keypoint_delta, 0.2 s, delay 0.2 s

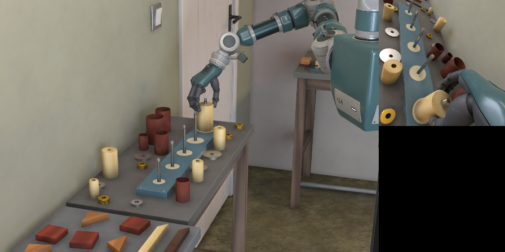R 52 647 1998, 1 100 0, -85 1 -53, 51, tips 15 13 124, 24 79 125, 6 80 125, -10 43 56, -22 42 51. Base. Camera 752, 0 34 94, 100 0 0

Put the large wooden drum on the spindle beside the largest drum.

R488452481511499515483499497t500491500i500509500m500508500r500498504l500498504 B500500500
